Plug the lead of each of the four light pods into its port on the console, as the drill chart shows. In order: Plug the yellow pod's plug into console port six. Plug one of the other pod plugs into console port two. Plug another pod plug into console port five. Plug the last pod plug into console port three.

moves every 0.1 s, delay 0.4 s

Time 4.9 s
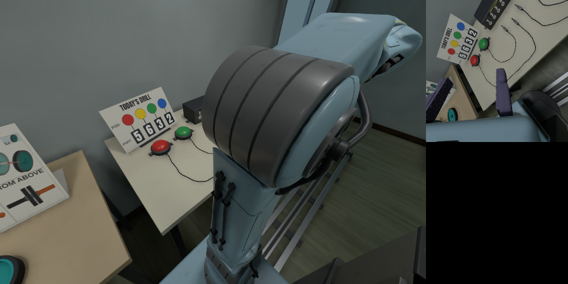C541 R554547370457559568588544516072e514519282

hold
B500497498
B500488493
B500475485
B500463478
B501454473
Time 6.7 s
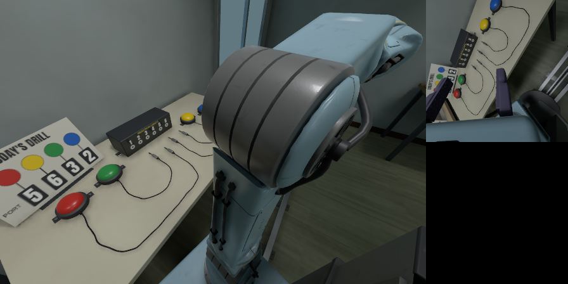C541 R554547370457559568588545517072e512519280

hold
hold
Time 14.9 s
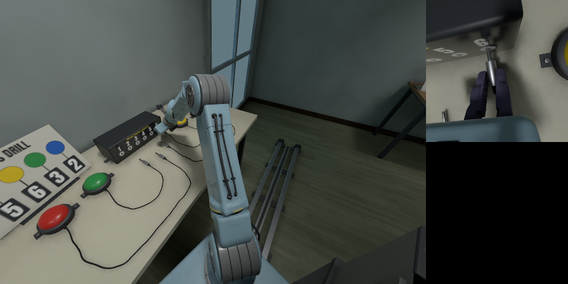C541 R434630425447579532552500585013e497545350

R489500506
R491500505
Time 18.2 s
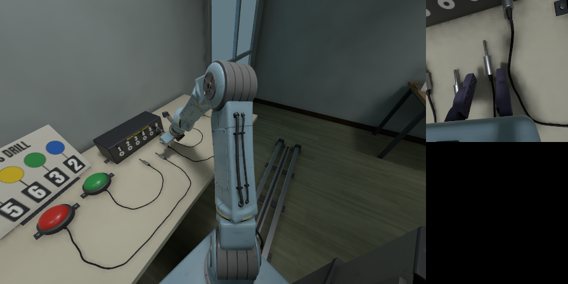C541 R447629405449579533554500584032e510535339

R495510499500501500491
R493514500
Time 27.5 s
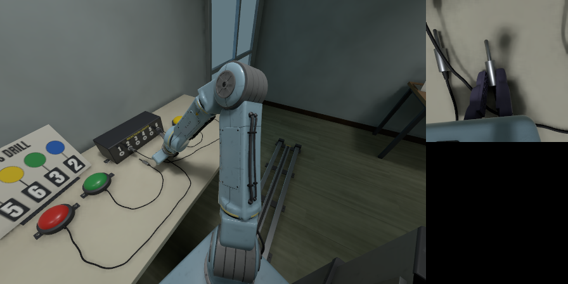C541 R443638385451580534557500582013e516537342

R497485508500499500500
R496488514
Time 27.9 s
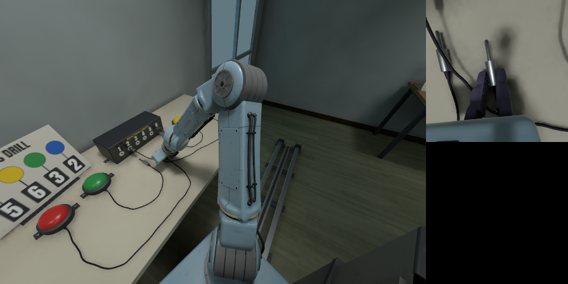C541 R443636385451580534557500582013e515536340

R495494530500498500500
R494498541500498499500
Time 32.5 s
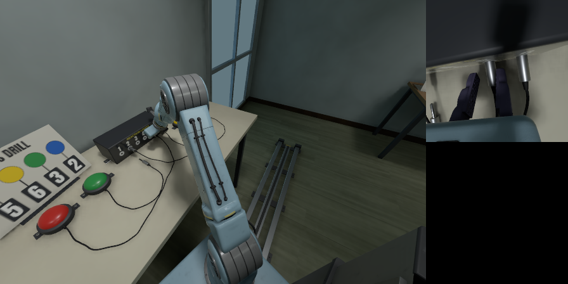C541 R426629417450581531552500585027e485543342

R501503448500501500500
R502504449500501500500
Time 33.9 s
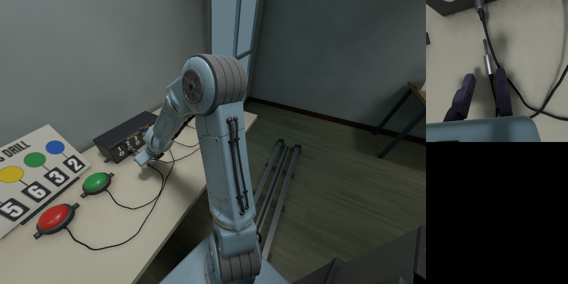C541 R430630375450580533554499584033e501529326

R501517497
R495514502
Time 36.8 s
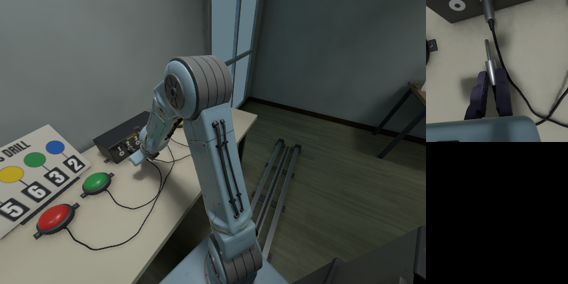C541 R426628375450580532554500584013e493528321

R494510531500499500500
R495512519
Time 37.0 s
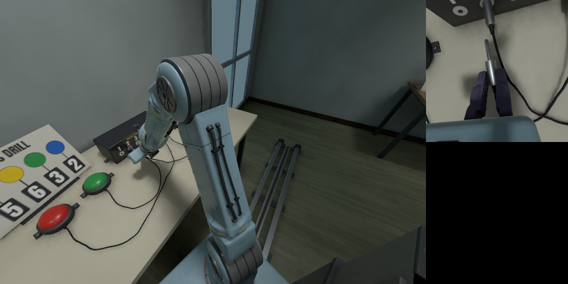C541 R426626376450580532554500584013e492527318

R496511508
R498507502
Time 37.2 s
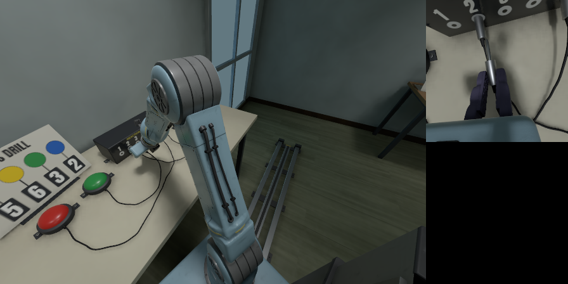C541 R425624384450580532553500585013e488529320

hold
R500502500
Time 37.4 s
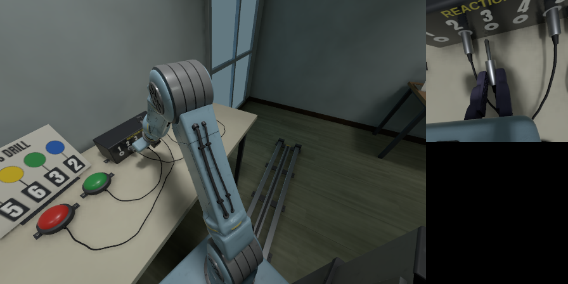C541 R424626391450580531553500585013e486532325

hold
hold
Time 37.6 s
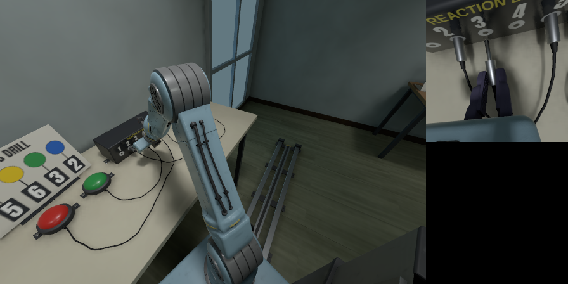C541 R423629393449580531553500585013e485534328

hold
R498499501500499500500
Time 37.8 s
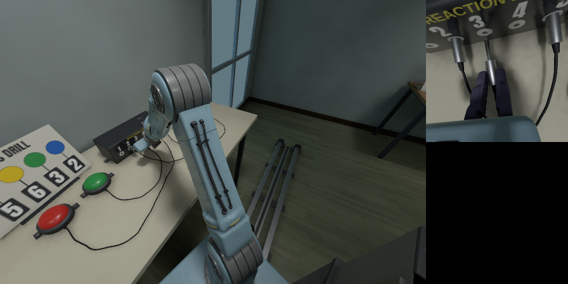C541 R423630393449580531553500585013e485534329

R495499503
R492500504
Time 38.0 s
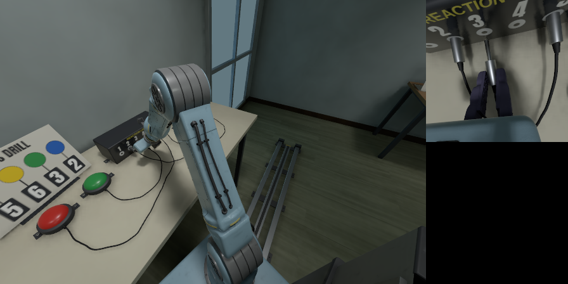C541 R423630393449580531553500585013e485534329

R491500505
R491499506
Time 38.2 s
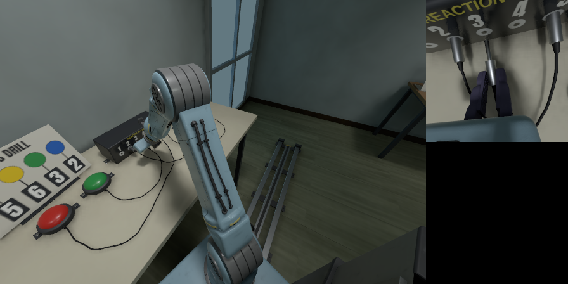C541 R423630393449580531552500585013e485534329

R490500506
R490500505
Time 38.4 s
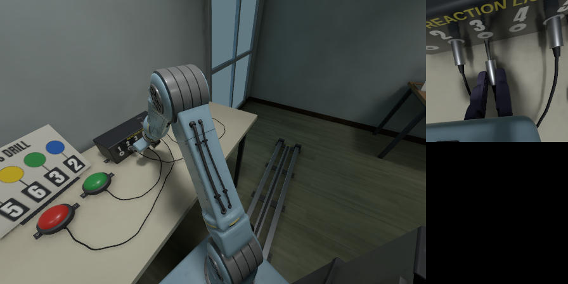C541 R421630394449580531552500585013e484535329

R490500506
R490500506
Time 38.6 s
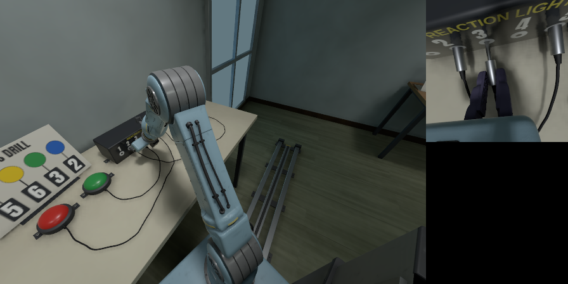C541 R419630395449580531552500585013e482535330

R489500507
R487500508
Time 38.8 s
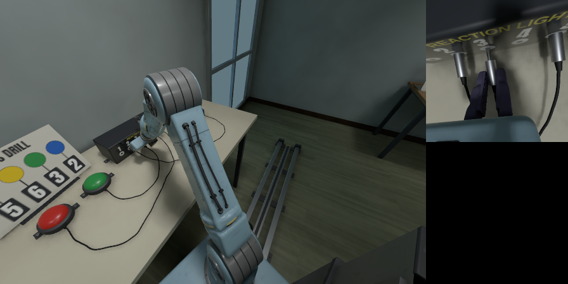C541 R417630397449580531552500586013e480536330

R489500506
R492499505
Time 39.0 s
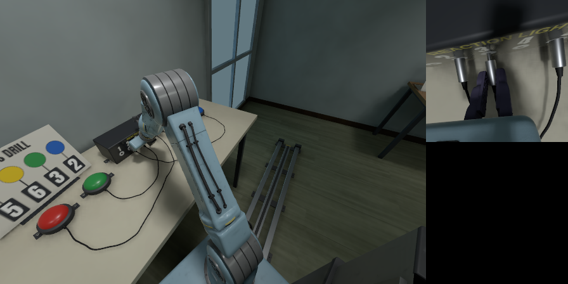C541 R416630397450581530552500586013e478537330

hold
hold
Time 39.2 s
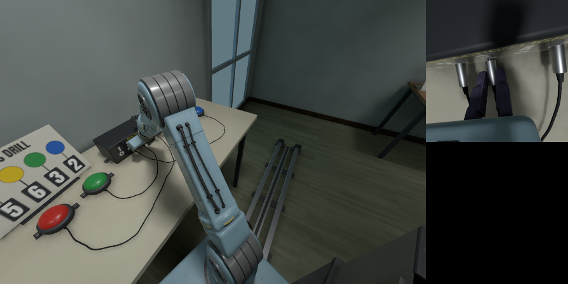C541 R414630399450581530552500586013e477538330

R493500504
R494500503
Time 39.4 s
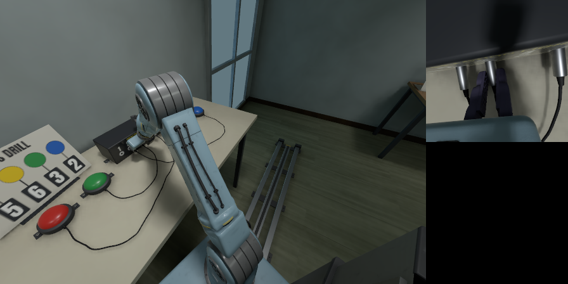C541 R414630399450581530552500586013e475539331

R497500501
R501500499
R502500498
hold
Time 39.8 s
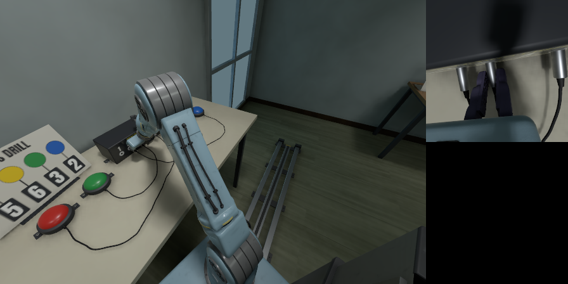C541 R413630399450581530552500586013e475539330

hold
R502499498500499500514
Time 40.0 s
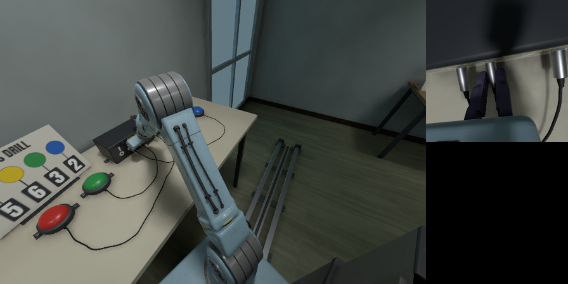C541 R413630399450581531552500586013e476539330

hold
R501499499
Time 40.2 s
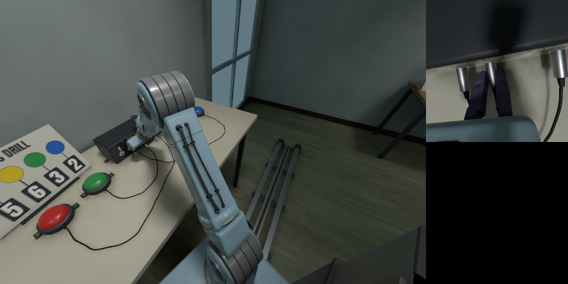C541 R414630399449580531552500585013e477538330

hold
R501497499
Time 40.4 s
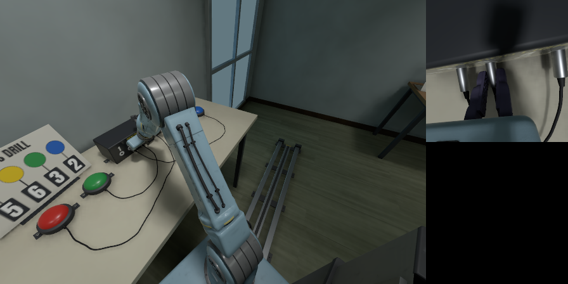C541 R414630399449580532552500585013e477538331

R504490498
R508481498500500500504
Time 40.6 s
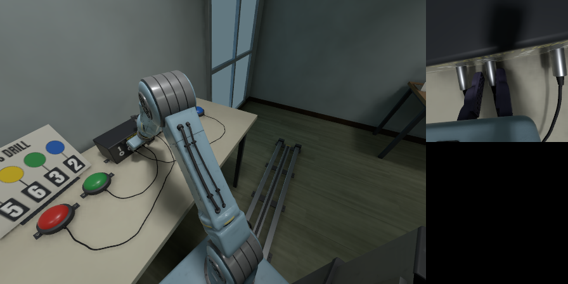C541 R414630399449580531552499586025e477538331

R514472498
R518466499500500500517
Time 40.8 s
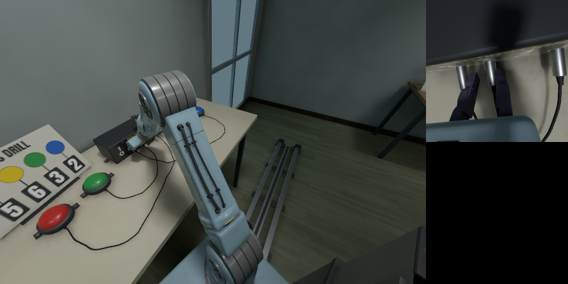C541 R414630399449580531552499586027e477538331

R522463501
R523466503499500500518
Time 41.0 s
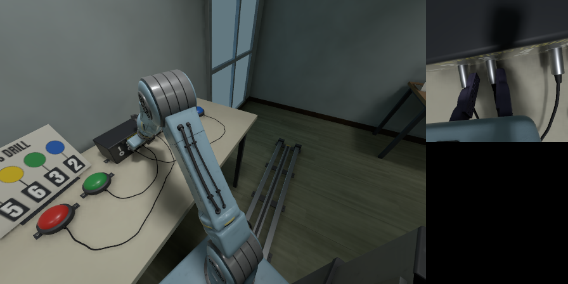C541 R415628398449580531551500586027e478537329

R520471503
R515479503500501499507
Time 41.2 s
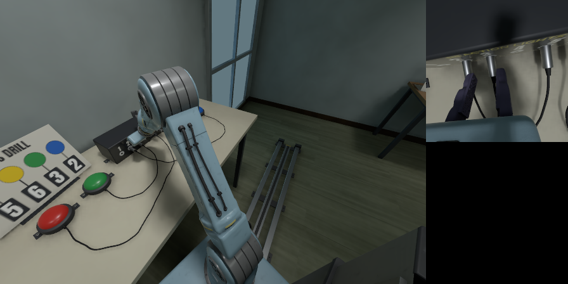C541 R418622398449580531552500586031e480534325

R510486502
R505492501500500500500
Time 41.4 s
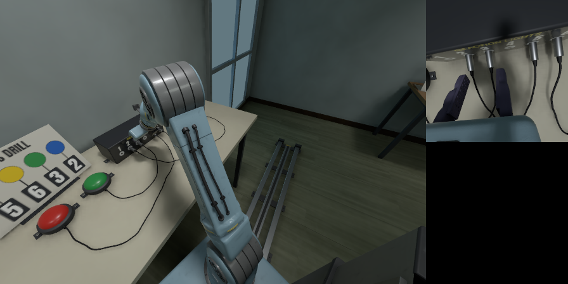C541 R422614398449580531551500586045e483531321

R503496501
hold
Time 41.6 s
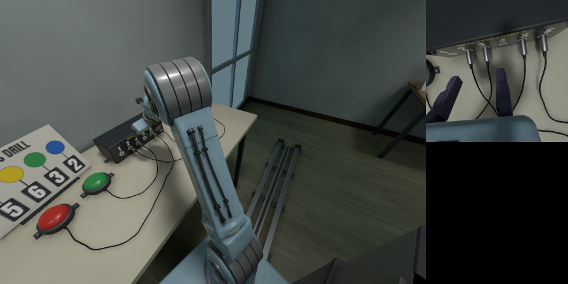C541 R427607398448580530551501586055e487529318

hold
hold
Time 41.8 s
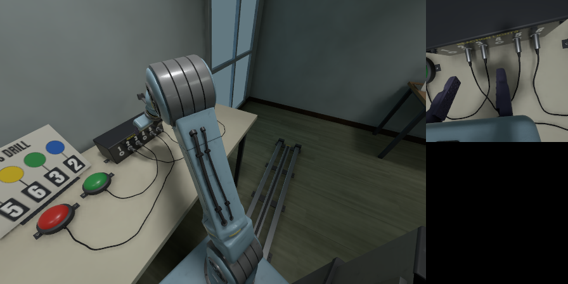C541 R429604399449580531552500585059e488528317

hold
hold
